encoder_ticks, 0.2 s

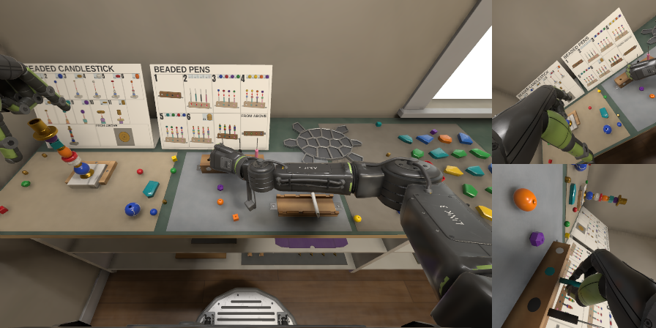R joints 67 21 -96 98 -5 -37 15, 550 75 72, 87 3 -50, 1 100 8, 0, tips 16 38 124, 16 57 125, 7 45 62, -10 43 55, -22 42 51. L joints 15 107 24 128 103 -81 44, 339 320 367, 0 0 -100, -100 0 0, 72, tips 15 12 123, 16 -105 124, 6 -44 75, -10 -40 67, -21 -39 60. Torso joints 403. Base. Head 0 50. Camera 99 2 566, 64 0 -77, 0 -100 0
2812,2291,950,3158,1994,1623,2217,0,16,38,124,16,57,125,7,45,62,-10,43,55,-22,42,51,2216,3264,2325,3506,3222,1122,2549,72,15,12,123,16,-105,124,6,-44,75,-10,-40,67,-21,-39,60,403,0,0,2048,2049,2618

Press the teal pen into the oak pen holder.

2802,2289,952,3152,1984,1626,2219,0,17,49,119,19,43,120,6,45,62,-10,43,56,-21,41,51,2216,3265,2325,3506,3222,1122,2549,72,15,12,123,16,-106,124,6,-44,75,-10,-40,67,-21,-39,60,403,0,0,2048,2050,2618
